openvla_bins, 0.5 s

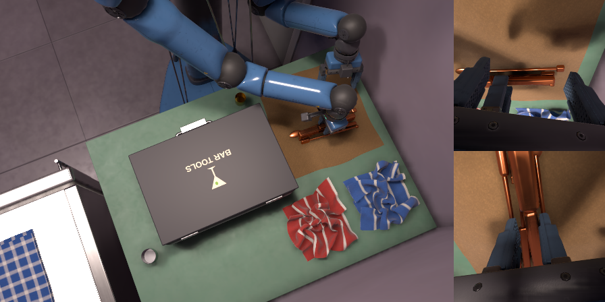R 316 -80 1357, 2 27 96, -38 -89 26, 26. L 345 -208 1327, 4 55 83, 100 -9 2, 94. Base. Camera 1339, 0 -22 -97

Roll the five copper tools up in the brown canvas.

126 143 96 131 127 128 88 130 133 127 134 150 155 255 128 128 128
